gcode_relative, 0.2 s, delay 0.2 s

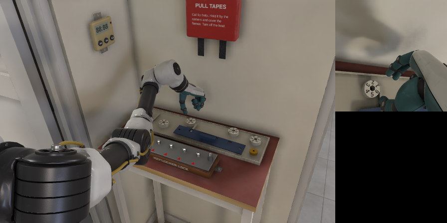R 681 -325 947, -1 1 -100, 66 -75 -1, 39, tips 15 21 124, 23 74 125, 6 76 124, -10 40 66, -22 39 59. Base. Camera -214 -405 1525, 82 16 -54, 15 -99 -6

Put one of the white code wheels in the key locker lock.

G91 G1 X-0.5 Y0.7 Z-0.5 A0.0 B0.0 C0.0 S47.2
